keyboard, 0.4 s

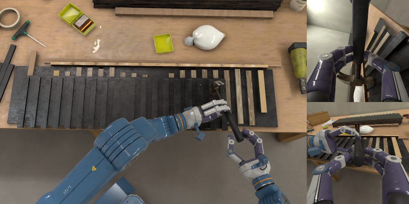R 280 1007 169, -30 30 91, 95 9 29, 31, tips 0 -26 145, 12 22 146, -12 22 146. L 243 1029 269, 95 7 31, -1 98 -20, 18, tips 0 19 145, 12 -16 146, -12 -15 146. Camera 1136, 0 96 27, 100 0 0

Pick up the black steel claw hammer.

R> x13 thumb 0 5 0 index 0 -6 0 middle 0 -6 0 L> x15
